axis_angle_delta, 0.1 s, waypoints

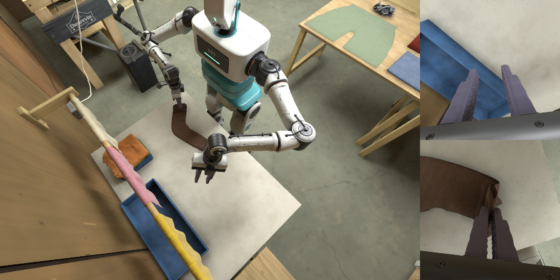R 297 -145 53, 5 6 -100, -56 -82 -8, 7. L 532 345 250, 34 -2 -94, -69 67 -26, 37. Base. Camera 640 562 1152, -26 -33 -91, -74 68 -4

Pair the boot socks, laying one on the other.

right position: 0.7 2.4 2.4; rotation: -0.20 0.08 0.98 4.0; gripper: 0.8
left position: 0.0 0.0 0.0
base: 0.0 0.0 0.0
